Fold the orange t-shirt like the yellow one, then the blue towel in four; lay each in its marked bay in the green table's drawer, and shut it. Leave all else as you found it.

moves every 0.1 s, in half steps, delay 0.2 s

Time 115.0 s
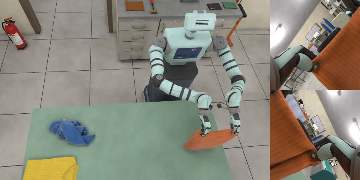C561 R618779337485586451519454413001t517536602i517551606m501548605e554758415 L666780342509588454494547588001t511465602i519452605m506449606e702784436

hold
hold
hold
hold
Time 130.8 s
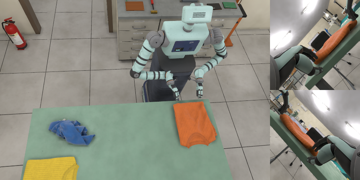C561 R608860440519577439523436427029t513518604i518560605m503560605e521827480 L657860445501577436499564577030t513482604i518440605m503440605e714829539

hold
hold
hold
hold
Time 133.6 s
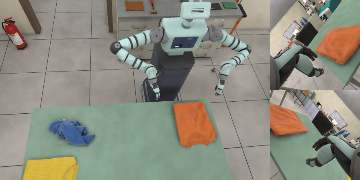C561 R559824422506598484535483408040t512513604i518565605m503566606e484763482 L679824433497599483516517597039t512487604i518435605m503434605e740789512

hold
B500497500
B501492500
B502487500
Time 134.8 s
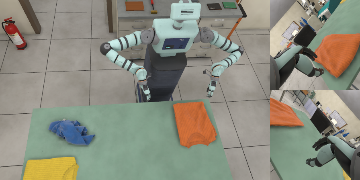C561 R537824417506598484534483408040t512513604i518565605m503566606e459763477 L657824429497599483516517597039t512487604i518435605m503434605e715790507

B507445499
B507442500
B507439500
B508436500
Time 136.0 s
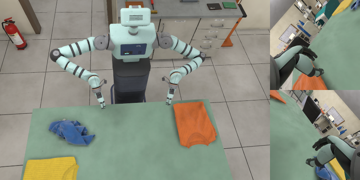C561 R453824398506598484534483408040t512513604i518565605m503566606e375763458 L573824409497599483517517597039t512487604i518435605m503434605e631790487

B509430500
B508431500
B508433500
B508435499
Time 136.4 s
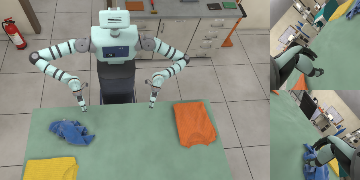C561 R422824391506598484534483408040t512513604i518565605m503566606e344763451 L542824402497599483517517597039t512487604i518435605m503434605e600790480

B507438499
B507441500
B507444500
B506447500
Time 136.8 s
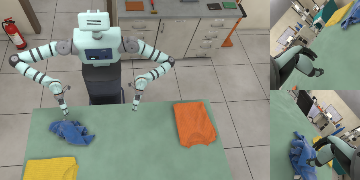C561 R394824385506598484534483408040t512513604i518565605m503566606e316763445 L513824396497599483517517597039t512487604i518435605m503434605e572790474

B505452500
B505457500
B505460500
B504465500
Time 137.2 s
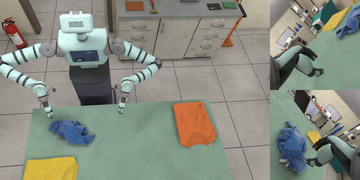C561 R371824380506598484534483408040t512513604i518565605m503566606e295763440 L491824391498599483517517597039t512487604i518435605m503434605e551790469

B504470500
B503475500
B502480500
B502486500
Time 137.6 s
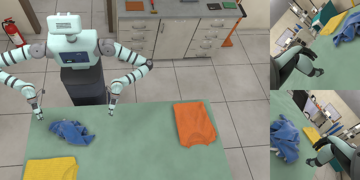C561 R356824377506598484534483408040t512513604i518565605m503566606e281763437 L476824387497599483517517597039t512487604i518435605m503434605e537790466

B501491500
hold
hold
hold
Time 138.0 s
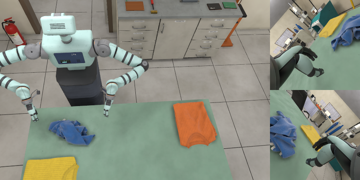C561 R351824376506598484534483408040t512513604i518565605m503566606e277763436 L470824386497599483517517597039t512487604i518435605m503434605e533789465

hold
hold
hold
R511504513492500497500i500501500 L491500491t500501500i500499500m500499500
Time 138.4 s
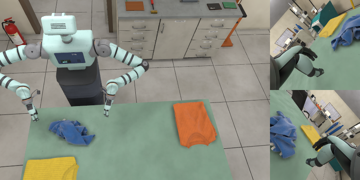C561 R352824376506598484534483408040t512513604i518565605m503566606e277763436 L471824386497599483517517597039t512487604i518435605m503434605e533790465

R524510524486502497500t500499500 L484502478502498500500t500502500i500498500m500498500
R531514529482504494500 L479506470504496498500
R537516532479504492500i500501500m500501500 L475508465504496498500t500503500i500498500m500498500
R543520534475502492500 L473510463504494500500
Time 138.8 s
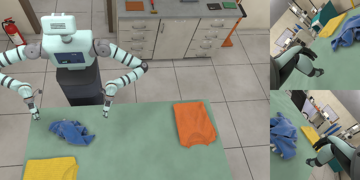C561 R355826379507597477533476409040t512513604i518566605m503566606e277769436 L469825383498599484516516597042t512488604i518433605m503433605e529793459

R549524535473502491500t500499500i500501500e518624518 L472514461504494500500t500503500i500498500m500498500
R549528533471504491500m500501500e529644535 L470518459504496498500m500498500
R549530531469506491500t500498500i500502500e539628534 L468520459504494498500i500497500m500498500
R554532525467506489500e547610529 L468524459504494500500t501502500m500498500
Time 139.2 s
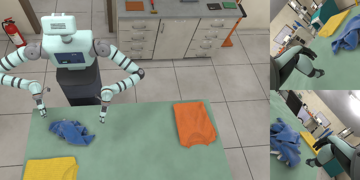C561 R365831385513590459528457414042t512512604i518567605m503567606e281794439 L463829374498599488512512599046t512490604i518432605m503431605e522799448

R556534521467506489500e554598527 L468526461504494500500m500498500
R557536515471506491500 L469526463504494498500t500503500i500498500m500497500
R557536511474508494500 L471526463504494498500t500502500
R553534509478508496500 L473528467504494500500t500502500i500498500
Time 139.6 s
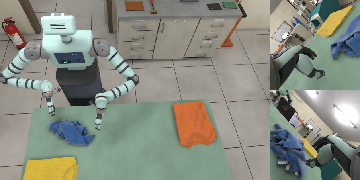C561 R377838389517576438520435426045t512511604i518568605m503567606e293816445 L455835364499600493507507599050t513492604i518429605m503429605e512803438

R550532507482508496500e562550508 L475528471504494500500
R546532504484508496500e560540504 L476528476504494500500
R542528500484508496500 L478528480504494500500
R534524499488506497500 L483526484504496500500
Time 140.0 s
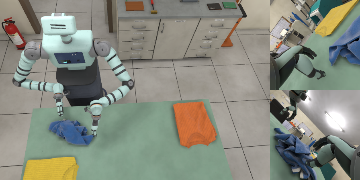C561 R389846390514565425512424436045t512510604i518568605m503567606e307829448 L449842357500600497503503600054t513494604i518427605m503427605e503806432

R528520501490504499500 L487520487502496500500
R516510500494502499500 L491508493500498500500
hold
L500498502500500500500
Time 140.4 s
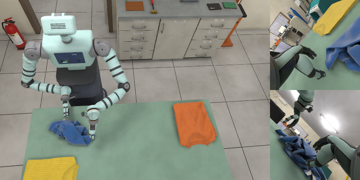C561 R396851389512557419509418443045t512510604i518568605m503567606e316833449 L446847353500600500500500600054t513494604i518427605m503427605e498807430

hold
hold
R498498498 L498498500500502500500
R499498494 L496500500500504500500
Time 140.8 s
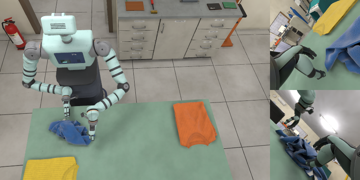C561 R396851389512557419508418443045t512510604i518568605m503567606e316833449 L446848353500600500500500600054t513494604i518427605m503427605e498807430

R497498490 L494502497500506500500
R497498488 L494506497500508500500
R497498488 L494508497500508500500
R499498486 L494510497500508500500
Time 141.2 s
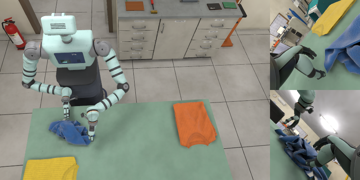C561 R396852387512557419508418443045t512510604i518568605m503567606e315833448 L445849352500600500504500600054t513494604i518427605m503427605e497807429

R500498484 L494512497498508500500
R500498484 L496514498498510500500
R500498484 L496516500500510500500
R500498484e504494484 L498516500500508500500
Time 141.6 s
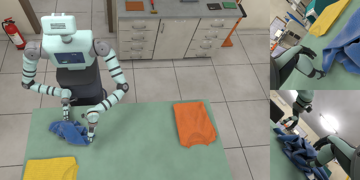C561 R395852383512557419508418443045t512510604i518568605m503567606e316832446 L444852351500600500511500599054t513494604i518427605m503427605e497808429

R499498486e502494482 L498518500500506500500
R499496486 L498518502500504500500
R501496486 L498518504
R501496488 L498516502500502500500
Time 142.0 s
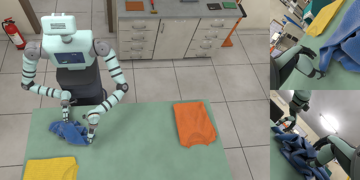C561 R395852379512557419508418443045t512510604i518568605m503567606e316831443 L443857351500600500516500599054t513494604i518427605m503427605e496809430

R501496492 L500516502
R501498492 L500512502
L500504502
L500500502
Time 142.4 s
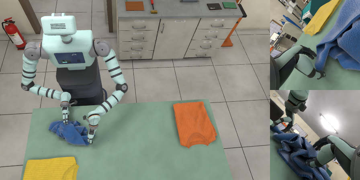C561 R396852376512557419508418443045t512510604i518568605m503567606e317831442 L443861351500600500517500599054t513494604i518427605m503427605e495810430

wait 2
Rt500501500i500499500m500499500 Lt500498500i500502500
Lt500499500i500501500m500501500
Rt500503500i500497500m500498500 Lt500497500i500503500m500503500
Rt501510499i499494500m500496499 Lt500495500i500503500m500502500
Rt502520496i499488498m500493498 Lt501487499i499509500m501504500
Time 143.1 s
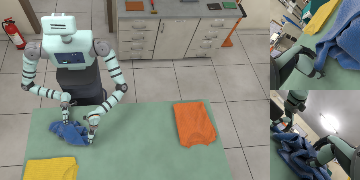C561 R396852376512557419508418443043t512511604i518567605m503567606e317831442 L443862351500600500517500599052t513493604i518429605m503428605e495811430

Rt502524494i499485497m500491498 Lt500497500i500503500m500501500
Rt501515497i500490498 Lm500502500
Rt500503500i500496500 Lt500497500i500503500m500502500
Rt499497502i500500501m500498500 Lt501486498i500510499m500505499
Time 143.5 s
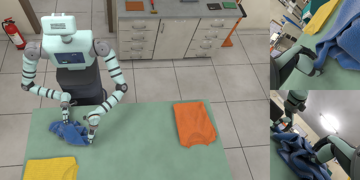C561 R396852376512557419508418443010t514533600i517553603m503558604e317831442 L443862351500600500517500599042t513487604i518434605m503431605e495811430

Rt499494502i500502501m500500501 Lt502473493i499518497m500509498
Rt499490502i500505501m500502501 L502496504t503468488i499521494m500513497
Rt499488502i500507501m500504501 Lt501481494i500513497m500510499
L500498502t500497500i500504500m500505500
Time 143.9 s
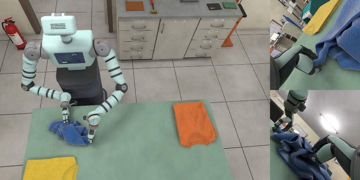C561 R396852376512557419508418443016t513528603i517555604m503557604e317831442 L443862351500600500517500599009t514465600i517449603m503439603e495811430

Rt500494501 Lt500502502i500502500m500500501
Lt499504502i500502500m500500501
Rt500501501i500499501m500498501 Lt499504502m500500501
Rt500507499i500498500m500499500 Lt499506502i500499501m500499501
Rt501518496i500490498m500495499 Lt499510502i500494501m500497501
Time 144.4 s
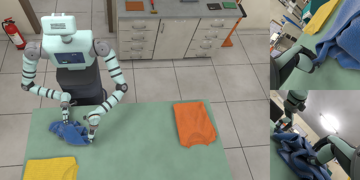C561 R396852376512557419508418443030t513518604i517560605m503560605e317831442 L443862351500600500517500599008t514467601i517448604m503444604e495811430

Rt500503500i500498500m500499500 Lt499513502i500491501m500495501
Rt501508498i500493499m500496499
Rt501510497i500492498m500494499 Lt500507501
Rt501507498i500494498m500495499
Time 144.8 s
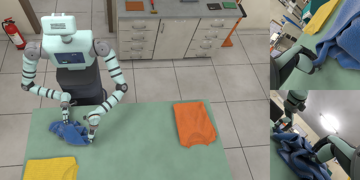C561 R396852376512557419508418443015t513528603i517555605m503557605e317831442 L443862351500600500517500599023t513478604i517442605m503441605e495811430

Rt500501500i500498500
Rm500499500 Lt500497500i500502500m500502500
Rt499496502i500501501m500500501 L500496504t501493499
Rt499494502i500503501m500502501 Lt502481495i500510498m500505498
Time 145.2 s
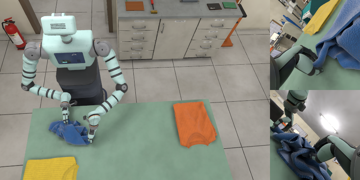C561 R396852376512557419508418443007t514532602i517551604m503553604e317831442 L443862351500600500517500599030t513482605i517440605m503439605e495811430

Rt499492502i500505501m500503501 Lt503472490i500517495m500509497
L500498502t502477492
Lt500491497i500506498m500504499
Rt500498500 Lt500498500i499503500m500500501
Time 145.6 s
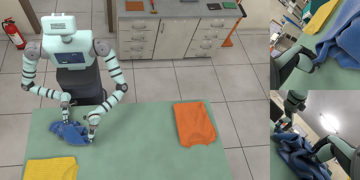C561 R396852376512557419508418443017t512525604i517555605m503555605e317831442 L443862351500600500517500599003t514464600i518449603m503448603e495811431

Rt500501500i500498500m500497500 Lt500500501
Rt501508498i500496499m500498499 Li500503500
Rt502517495i500490497m500495498 Lt500501501m500500501
Rt503524491i500486495m500493497 Lt499503501i500501500
Rt502521490i500486494m500493497 Lt500501501i500502500m500501501
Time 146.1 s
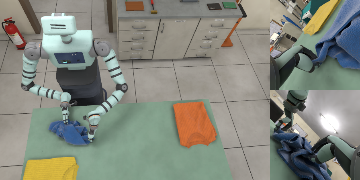C561 R396852376512557419508418443009t513530603i517551604m503553604e317831442 L443862351500600500517500599005t514465602i518448604m503447604e495811431

Rt503526485i499481491m501491496 Lt500495498i500506498m500503499
Rt503526485i499480491m501491496 Lt501487494i500510496m500505498
R500498504t504526485i498479490m501490496 Lt503476487i499517492m501509496
Rt504526484 L500498504t504473484i499520491m501509496
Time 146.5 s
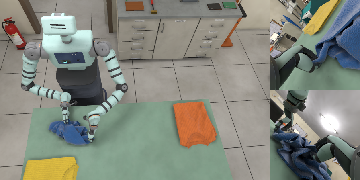C561 R396852376512557419508418443000t514537601i518550604m504550603e317831442 L443862351500600500517500599003t514466602i518450604m503450604e495811431

Rt505526484i500477489m500490496 Lt504472483i499521490
Rt504527483m500489495 Li500522490m500507497
Rt504527483
Ri498476488m500489495 Lt505472482i500523489m500508497
Lt505471482i500524489
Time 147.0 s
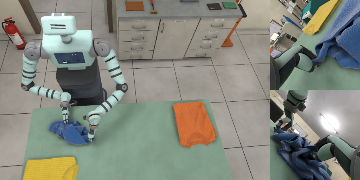C561 R396852376512557419508418443000t514538601i518550605m504549604e317831442 L443862352500600500517500599000t513464602i517449604m504454603e495811431

Rm500488495
Rt504528483 Lm500508497
Lt505470481i499525488m500508496
Rt505529482
Ri499475487 Lt505469481
Rm501488494
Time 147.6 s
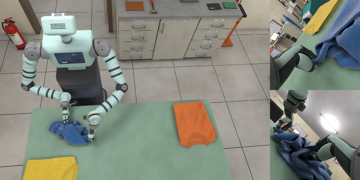C561 R396852376512557419508418443000t513538602i517550605m503549604e317831442 L443862352500600500517500599000t513464602i517450605m502456603e495811431

R498494502 L502494504
R498484500504500500500 L503482506496502502500t505469480i499526487m502508496
R496472500506498501500 L503470508492500501500
R496464500508498501500 L505460511490500501500
R494460497510498501500 L507454513490500501500
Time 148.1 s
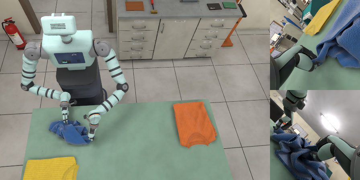C561 R395849376512559421509420441000t513538602i517550605m503549604e315830441 L444859352500600497517503599000t514464602i518450605m504455603e497811432

R493456493510498501500e484482480 L507452515490500503500
R491452493510496503500e482478476 L509448515488500503500
R489450491510496503500e480478478 L510444517486500503500
R489448489510494501500 L512440521484500502500
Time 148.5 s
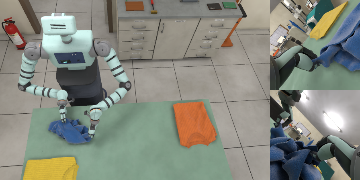C561 R394840375513566426512425435000t513538602i517549605m503548604e312826438 L445848355498599488517512598000t514464603i519450605m505455603e503809435

R487444485510494501500 L514440525484500502500e534486521
R486444481510494503500 L515438528484500502500
R484442476510492503500 L517436530484500502500
R482442476510492503500e475454465 L517436530482500502500t504469480
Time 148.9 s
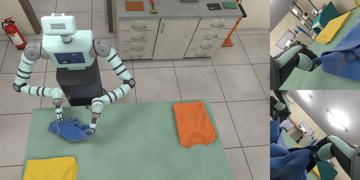C561 R391829371515572432516430430000t513538602i517549605m503548604e307820432 L448835359496597476516525596000t514464602i519449605m505455603e511807440

R482442478510492503500e477450464 L517436528482502504500
R484442480510494503500e479452468 L518436526484502504500
R487442485508494501500 L516434522484500502500t504469480m499509495
R489440489506494501500 L514434517484500502500
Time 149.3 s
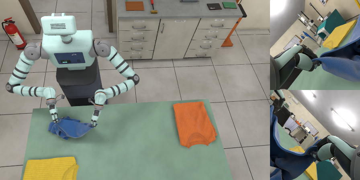C561 R387817366517577439522437426000t513538602i517549605m503548604e302810425 L452821365493592462516538591000t514463602i519449606m505455603e518804446

R489442491506496503500 L513438515486500503500
R491444493504496502500 L511440513488500503500
R490448495e490460481 L511442511490500501500t504469480i497527486
R490452495504498500500 L509444509490500501500
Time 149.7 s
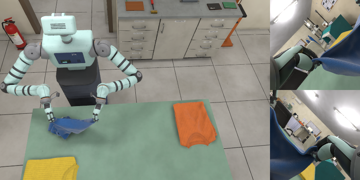C561 R385805364519580443526440424000t513538602i517549605m503548604e299801421 L455807368492588452515548586000t514463602i519449606m503456603e522800449

R492454497504498500500 L507448507490500501500
R494458497502498500500 L507454507490500501500
R496464500502498500500 L508458505492500501500
R496470500502498502500 L506466505494500501500e508480499
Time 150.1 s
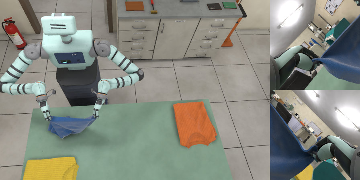C561 R384795363520581445527442423000t513538602i517549605m503548604e298794417 L457796369491584446515555582000t514463602i519449606m503456603e525795450

R498480502 L502478504
hold
L500496502
hold
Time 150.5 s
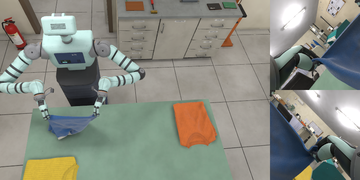C561 R383791362519582446528443423000t513538602i517549605m503548604e297791416 L458791369491582444514557581000t514463602i519449606m503456603e526793450

hold
hold
hold
hold
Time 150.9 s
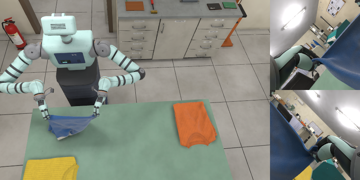C561 R383791362520582446528443423000t513538602i517549605m503548604e297791416 L458791369491582444514557581000t514463602i519449606m503456603e526793450

hold
hold
hold
hold
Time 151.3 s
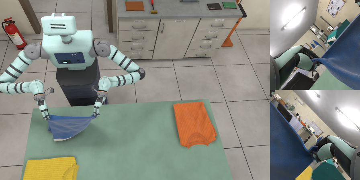C561 R383791362520582446528443423000t513538602i517549605m503548604e297791416 L458791369491582444514557581000t514463602i519449606m503456603e526793450

hold
hold
hold
hold
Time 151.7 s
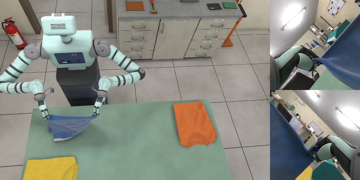C561 R383791362520582446528443423000t513538602i517549605m503548604e297791416 L458791369491582444514557581000t514463602i519449606m503456603e526793450

hold
hold
hold
hold
hold
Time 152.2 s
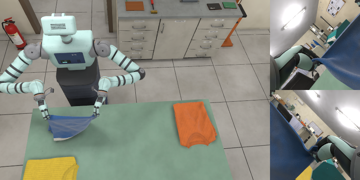C561 R383791362520582446528443423000t513538602i517549605m503548604e297791416 L458791369491582444514557581000t514463602i519449606m503456603e526793450

hold
hold
hold
hold
R498480500496500498500 L500480502496500502500
